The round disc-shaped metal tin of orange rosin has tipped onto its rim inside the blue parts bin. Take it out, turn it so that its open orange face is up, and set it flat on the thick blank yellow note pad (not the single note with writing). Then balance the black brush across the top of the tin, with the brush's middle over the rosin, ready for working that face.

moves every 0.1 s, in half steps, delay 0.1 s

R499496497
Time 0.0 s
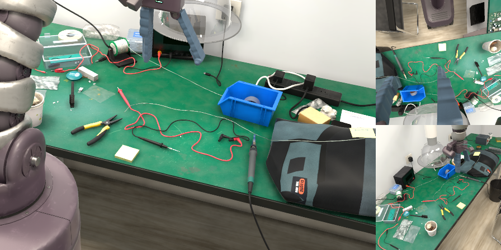C537 R492676544500600500403500526116e473564498

R499502497
R498512499e501518503
R498526499e499532502
R499540497e499542502
R499548497e502548505
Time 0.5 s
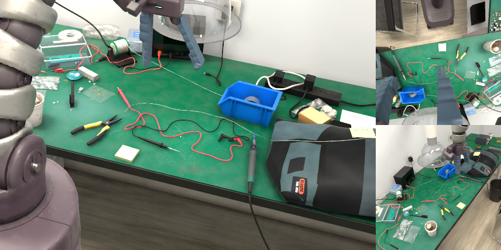C537 R492680544500600500403500526116e473567499

R499548497e503548503
R498540499e501544503
R498534499e499540502
R499536497e499540502
R499536497e500540500
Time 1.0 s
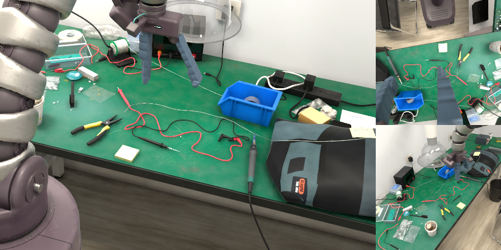C537 R492693544500600500403500526116e474579499

R499536497e500540500
R499534497e500540500
R498536499e500542500
R498538499e499542502
R499534497e499540502
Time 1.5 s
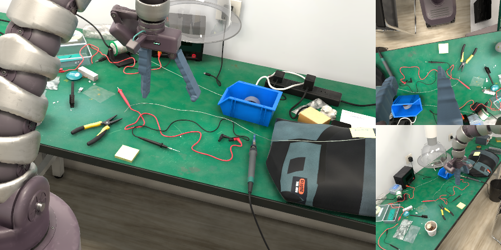C537 R492704544500600500403500526116e474590499

R499522497e499534497
R499508497
hold
hold
hold
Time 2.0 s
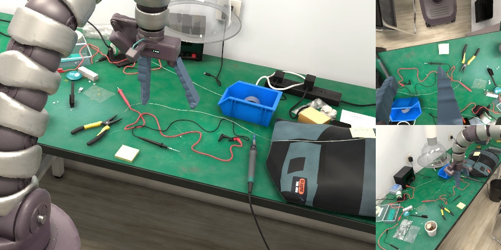C537 R492708544500600500403500526116e473596498

hold
R523504512512498496483
R547510526523496492467
R565514531530496491500
R574512540535496489469
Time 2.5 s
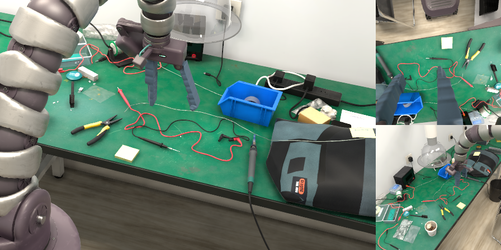C537 R499710548503599511403501524088e476597496

R578512541538496488500
R576512541538494488500
R577512545540494487500
R577510545540496487500
R576510547538496486500
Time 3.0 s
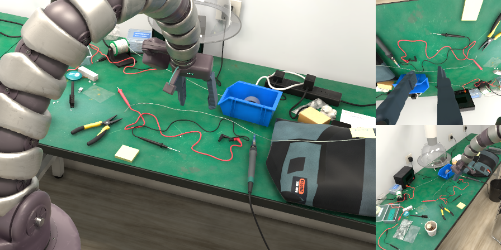C537 R520715559511590542402503520066e491604487

R573508548537496485500
R558504542531498487500
R544500534524500490500
R538498533519500491500
R540496534519500491500e508552497
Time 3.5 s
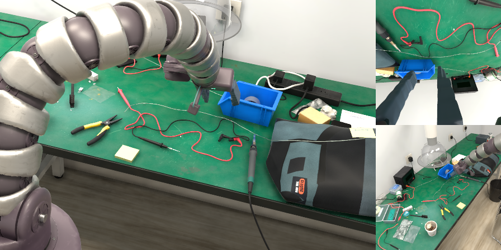C537 R536718570517575564402507518066e504620478

R538498533516500492500
R540502528514502493500
R532506527512502492500
R524502521509504493500
R510498508
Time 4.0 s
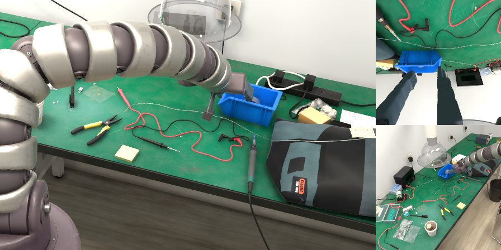C537 R546719578521565573402510519066e503634479

hold
hold
hold
R498496499
R496494498
R496492498
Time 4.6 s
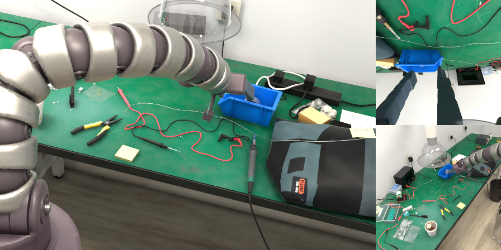C537 R547719579522564573403510520066e502635480

hold
R499494497
hold
hold
R515504517503500499500
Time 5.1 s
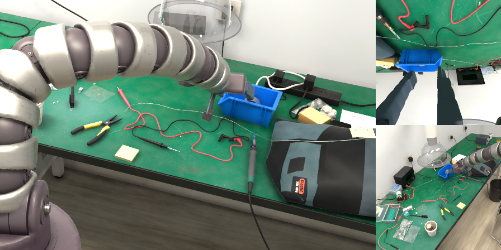C537 R546719579522564573403510520066e503634480

R532510537505500498500
R540516549506502496500e487546568
R538514549505504498500e500540563
R535520545502506501500e511534561
R529528540496508505500
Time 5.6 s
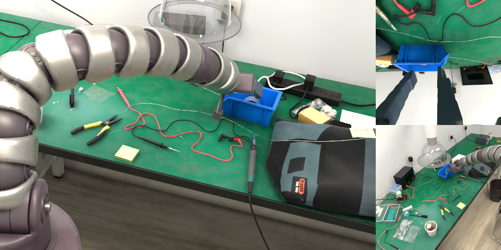C537 R555722588523562575403510521066e501642493

R525532532490508509500
R521528526486510512500
R518530518483512515500
R512532512480510516500
R514532504481512514500e512556533
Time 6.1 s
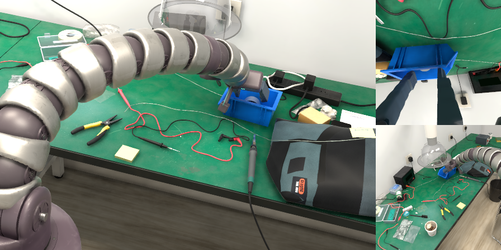C537 R561731598521572566404503528066e507648507

R513526499484512513500
R509522493487508510500e518560514
R504518491491506507500e520546504
R501510492496504505500
R498506495498502504500
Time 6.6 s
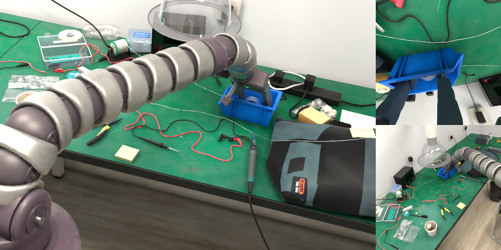C537 R564738597518583553407498536066e510662513

hold
hold
R498494499500500500477
hold
hold
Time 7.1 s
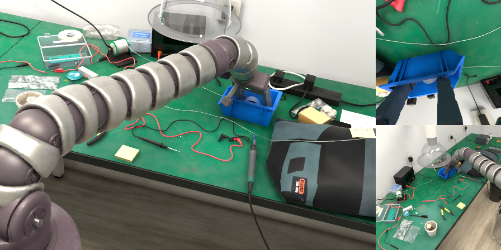C537 R565739597518584551407496538063e512666513

hold
hold
hold
R497498497500498500490
hold
hold
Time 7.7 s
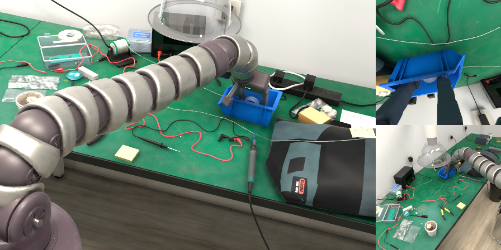C537 R565739597517584552407497537051e512667513

R496498498
hold
hold
R498490499504496495500e493476501
R500482500508492490500e483458499
R501470498512490486500e474458494
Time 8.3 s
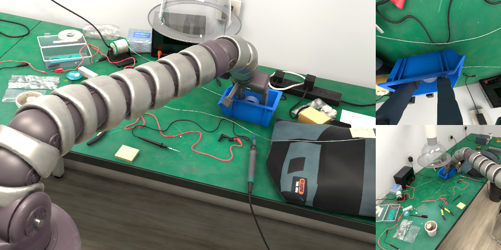C537 R564739598517582554406498534050e511665513

R500464496514488482500e475458487
R498456490514484478500e480450476
R492454482515480476500e487450464
R486444472515478476500
R479444463510478476500e500440444
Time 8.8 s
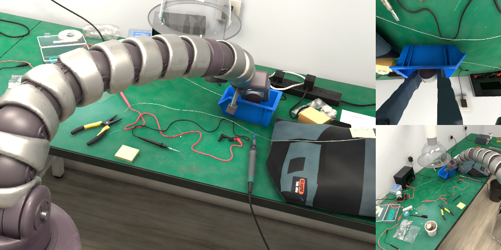C537 R564729594523570568403512521050e507651506

R462448456500480478500e496432442
R452454449492480484500e493434443
R443464446486482488500e498434447
R432480439478482491500e502426453
R422490437471484492500e500418474
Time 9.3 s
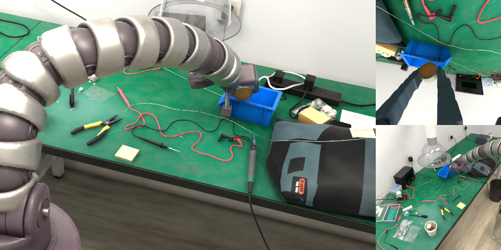C537 R552719582523568570404528504050e505634489

R423500440464484493500
R426510439461486495500
R431508441461486495500e451444529
R432510445462486493500e443462533
R437512448462488493500
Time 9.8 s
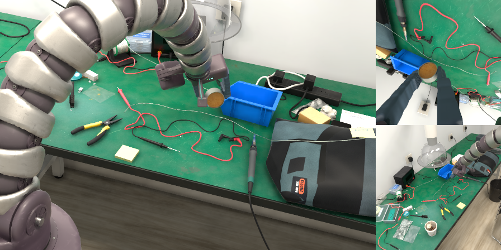C537 R530720567520584550407533481050e497613489

R441512449463488491500
R439510453463488491500
R441506456463486491500
R445504455463486489500
R446506458466486488500
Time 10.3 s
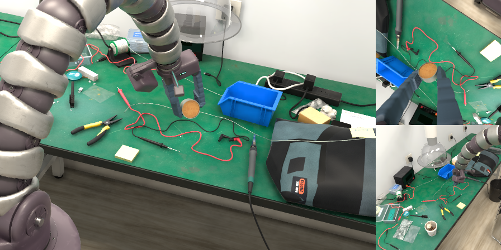C537 R513724555523595523414531460050e479607499

R446508458466484488500
R448506459465484490500
R450506459466484488500
R450506459466484488500
R452506460467482486500
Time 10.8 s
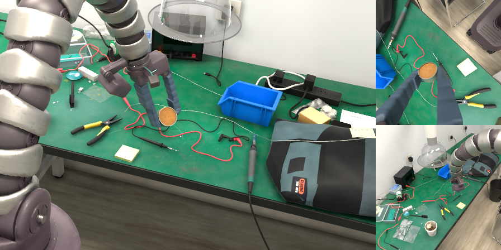C537 R498727544531595499425524439050e460608507

R452506460467482486500
R451506462469482487500
R453508461468484489500
R453508463468482489500
R456506466469482487500
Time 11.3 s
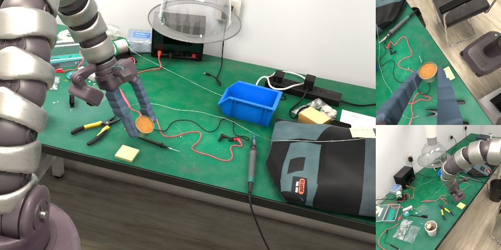C537 R484730534543588479439511422050e440614514

R460502472474484489500
R471502477480488492500
R484500487
hold
hold
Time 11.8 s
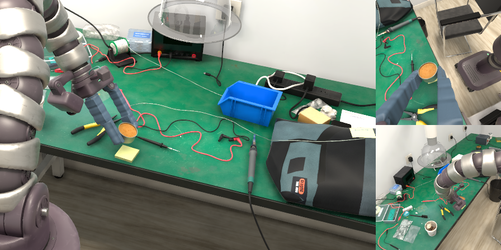C537 R476731528552580469448501414050e426622518

hold
hold
hold
R503498497
hold
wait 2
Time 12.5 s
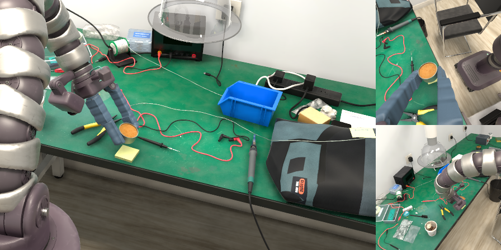C537 R476731528552580469448501414050e426622518

R504516495500492500500
R507534494499482502510
R507542494501478503500
R506538496503480503500
R503530497502488505500
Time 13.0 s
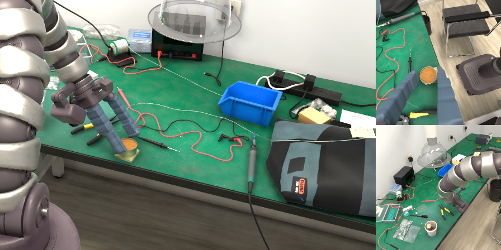C537 R477739527555580475459500409061e425625517

R501520498503496508500
R497512501508500516490
R496506500511500524500
R494502500512500529500
R492504499512500529500
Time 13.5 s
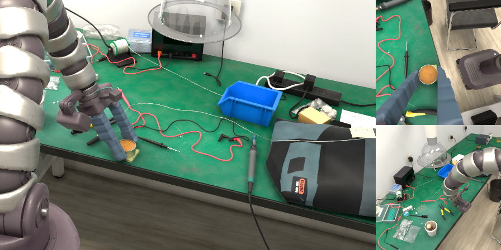C537 R477744528544588482462500407053e430624516

R493504501512500529500
R495504502511500531500
R494504500511502531500
R494506500510502528500
R494506498510500528500
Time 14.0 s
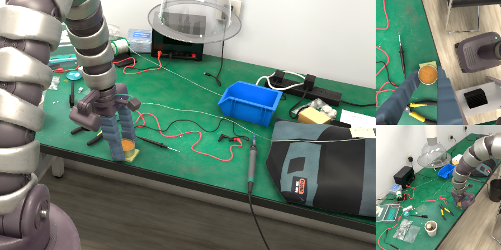C537 R475745528519598493462501407053e452615509

R496504500510500528500
R497502501506500518500
hold
hold
hold
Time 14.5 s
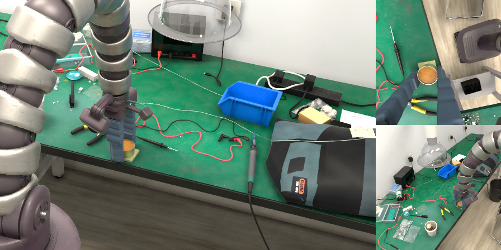C537 R474746529504600500463501407052e468615502

R501500498497500501518
hold
hold
hold
hold
hold
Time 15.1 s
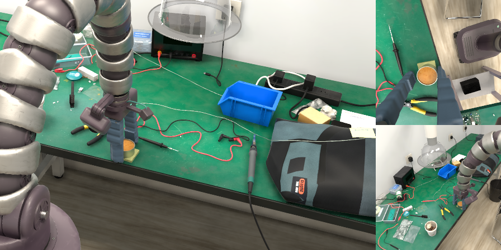C537 R474746528503600498463500407070e469615502

hold
hold
R498478495
R495456491
R490434504500498500500e484454482
R479428524499494502500
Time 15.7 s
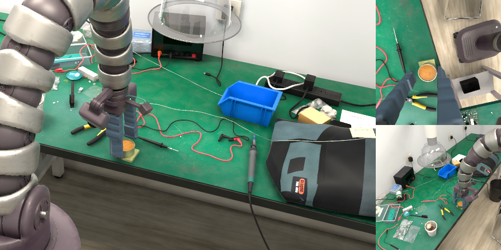C537 R474740528504600499463500407070e468612500

R461442551499486502500
R446466573499480502500
R440488581497476501500
R438496585499476502495
R438500585502476501500
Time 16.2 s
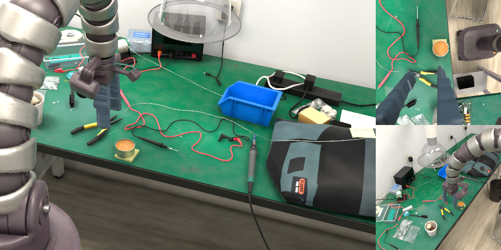C537 R462730545503600498478499402069e459607505

R438500585504476502495
R439506583504478502500
R439506583501478503496
R440506586504476502500
R443506585504478502500
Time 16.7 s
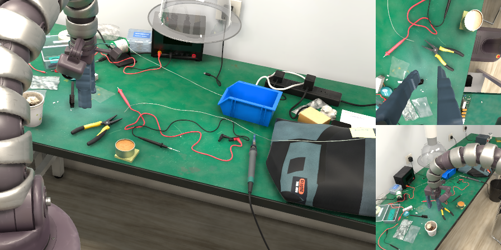C537 R446731569501600498500498400057e443617520

R448506572504480502500
R461504557504484502500
R478500532
hold
hold
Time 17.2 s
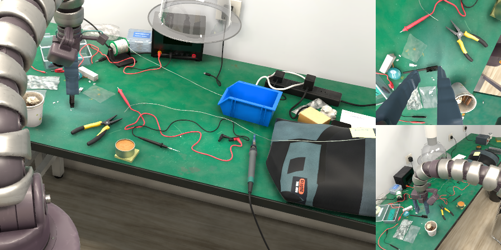C537 R435733584500600499514499401057e431630531

R502496496502498501500
hold
hold
R498524495
R497550492
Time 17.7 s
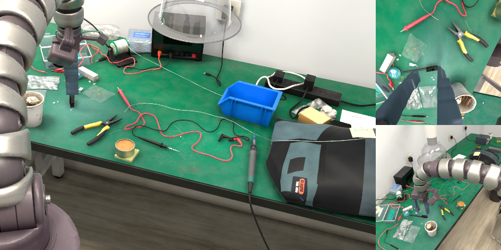C537 R435733584500600500514500401057e432629531

R500552496
R501536498
R501526498
R501518498
R503508499
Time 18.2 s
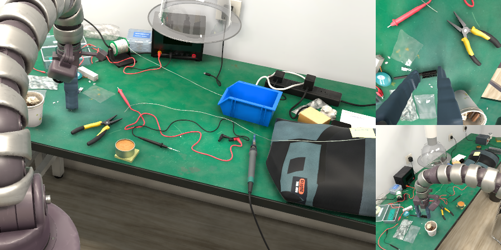C537 R434745583500600499514499401057e431637532

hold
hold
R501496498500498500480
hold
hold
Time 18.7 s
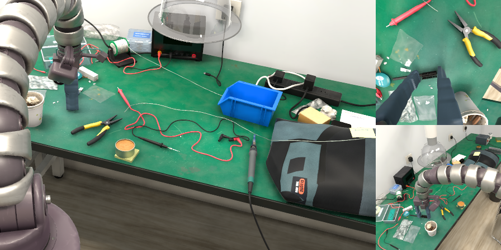C537 R435746583500600500515500401051e431637532

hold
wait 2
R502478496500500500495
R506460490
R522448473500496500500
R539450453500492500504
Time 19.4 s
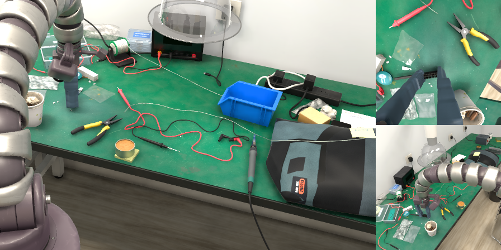C537 R435742583500600500515500401041e432634531

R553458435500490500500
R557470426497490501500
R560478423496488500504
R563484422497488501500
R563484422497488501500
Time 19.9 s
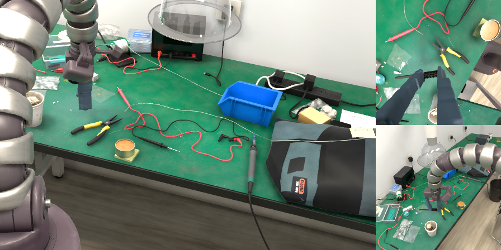C537 R448733566500600501525501403042e445617519

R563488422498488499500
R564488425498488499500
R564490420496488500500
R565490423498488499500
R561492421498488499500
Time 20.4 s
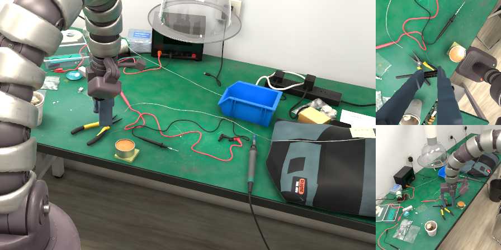C537 R465731545500600501536501407041e463608504

R563490422498488499504
R561490426498488499500
R556490433498490499500
R544494442496492498500
R527494468498496499500
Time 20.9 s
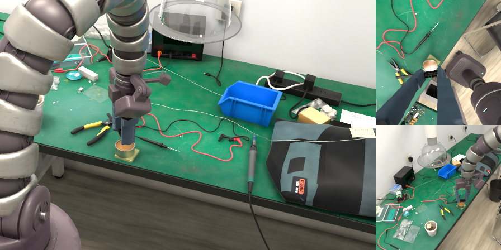C537 R482729525500600502546502411041e478603488

hold
R501496498498500499500
hold
hold
hold
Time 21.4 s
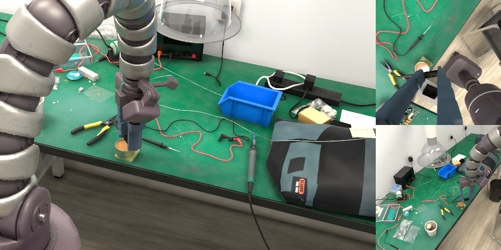C537 R485729521500600500548500412041e481603485

R499498502
R499496502
hold
R498496499
hold
hold
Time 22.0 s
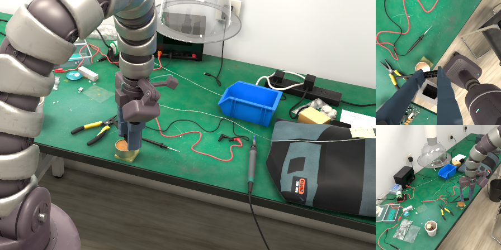C537 R485729521500600500548500412041e481603485

R503514499502498501500
R506530500502496501500
R506532500
R501524498502498501500
R499518497
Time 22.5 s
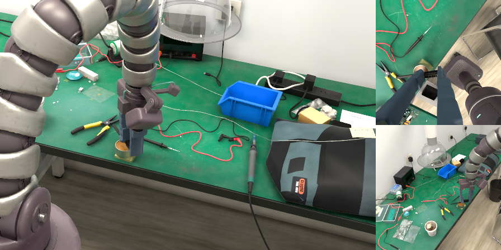C537 R486735522499600501549501413041e483607487

R499512497
hold
hold
hold
R498498499498500499510
